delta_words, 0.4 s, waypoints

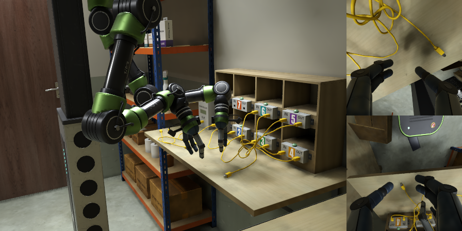R 72 414 1112, 24 96 11, -42 0 91, 46, tips 0 -31 145, 12 31 147, -12 32 146. L 190 448 1265, 1 100 3, -23 3 -97, 46, tips 0 32 145, 12 -31 147, -12 -31 146. Base. Camera 1402, -1 23 97, 100 5 0

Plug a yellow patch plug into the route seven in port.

R left 1 tipleft 1 open 1t500500500i500501500m500500500 L right 6 down 9 near 70 tipnear 2 ccw 36 tipleft 15 open 1t500500500i500499500m500499500
